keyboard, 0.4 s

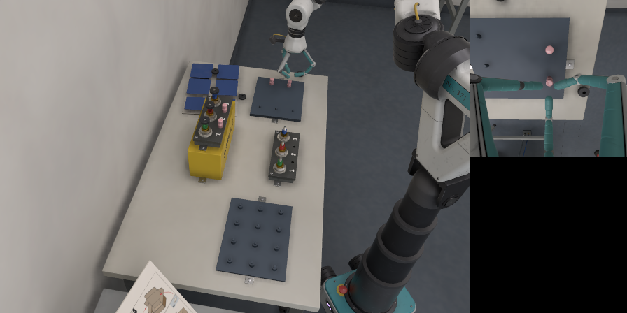R 233 1019 1343, 0 100 -1, 64 1 77, 24, tips 0 -19 167, 16 9 167, -16 10 167. Base. Camera 1063, 1 74 67, 100 -2 0

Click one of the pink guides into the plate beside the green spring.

> f2 x1
